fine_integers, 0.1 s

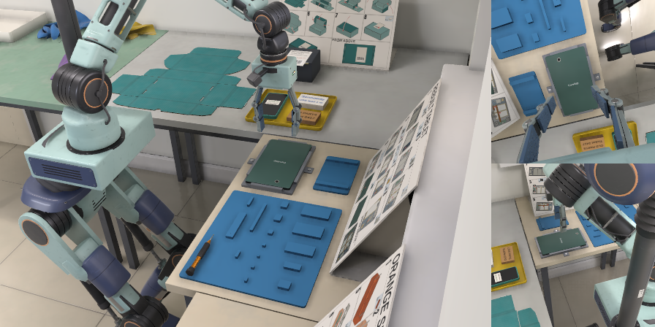R 459 183 908, 1 0 -100, -100 0 -1, 80. Base. Camera 889 -959 1642, -35 75 -57, 93 37 -8
45866,18344,90824,-22196,22178,-57,7993,0,0,0

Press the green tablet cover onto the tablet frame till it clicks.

45861,18367,91347,-22227,22188,-18,7997,-1,-1,0
